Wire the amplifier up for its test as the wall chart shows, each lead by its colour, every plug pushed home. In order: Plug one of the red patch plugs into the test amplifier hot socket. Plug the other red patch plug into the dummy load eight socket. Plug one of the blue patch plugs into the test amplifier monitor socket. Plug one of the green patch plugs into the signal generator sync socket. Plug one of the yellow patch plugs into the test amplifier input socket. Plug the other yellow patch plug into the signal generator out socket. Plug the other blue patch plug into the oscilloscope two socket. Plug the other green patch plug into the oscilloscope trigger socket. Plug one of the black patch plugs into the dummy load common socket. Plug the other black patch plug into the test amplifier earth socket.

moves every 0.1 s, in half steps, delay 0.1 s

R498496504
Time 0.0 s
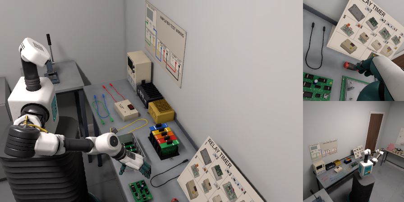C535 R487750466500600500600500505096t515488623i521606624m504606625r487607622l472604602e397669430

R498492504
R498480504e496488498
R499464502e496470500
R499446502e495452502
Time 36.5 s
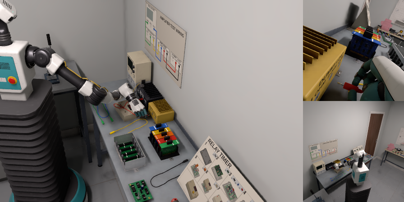C535 R499796620542590486535470412001t518535606i519557608m507545563r490543556l478542551e428730588

Rm500500502
hold
R500494500501500498500
R505492504501502496500
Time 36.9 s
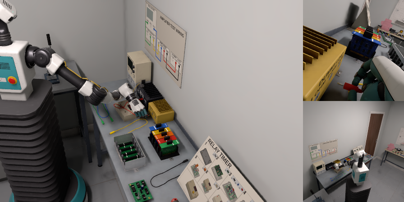C535 R499796620542590486535470412001t518535606i519557608m507544566r490542558l479541553e428730587

R511490506503504492500
R513490507503504491500
R513492507503504492500
R511494506
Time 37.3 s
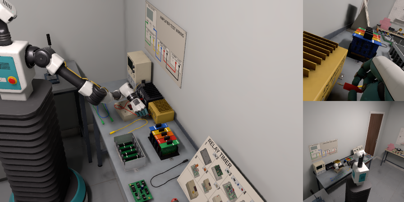C535 R502795621546588487532470410001t518535606i519557608m507545566r490542558l479541553e427731589

R509496505501500498500
R507496505
R503496503
R501494503
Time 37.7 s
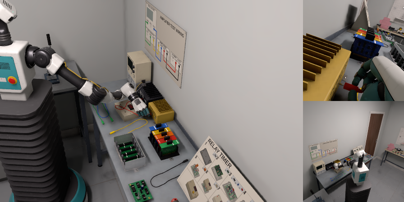C535 R504795622547587487531470410001t518535606i519557608m507545566r490542558l479541553e427732591

hold
hold
Rt501504498
Rt502506497i501494497
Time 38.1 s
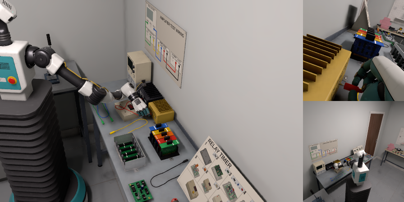C535 R504795622547587487531470410001t517535606i519557608m507545566r490542558l479541553e427732591

R501496503t502511495i501490495
R505496504t503516491i503485491m500500499l500500499
R507496505t503519489i504483489m500500498r500501499
R511496506r500501498l500501499
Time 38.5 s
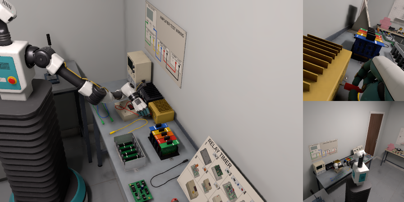C535 R504795622547587487531470410000t517536606i519557607m507544565r490542558l479541553e427733592

R512496508t504519489i504483489m500500498l500501499
R512498508
R514494509l500500499
R516494510
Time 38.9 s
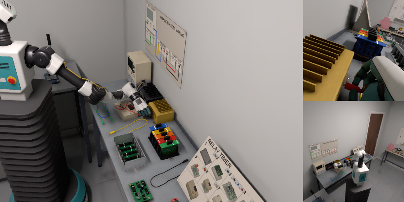C535 R506795623547587487531470410000t517536606i519557607m507545563r490543556l478542551e426734594

R517494512
R517494512
R511494512
Rt504518489m500501500
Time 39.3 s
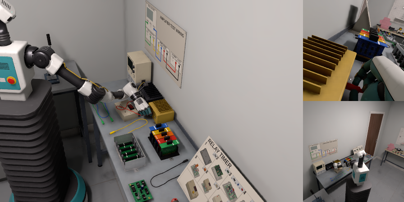C535 R507795624547587487531470410000t516537605i519557607m507545563r490543556l478542551e425735597

hold
hold
R504494506t502509495i502490495
R500494500t501500500i500499500m500499500
R496494499t501497500i500502500
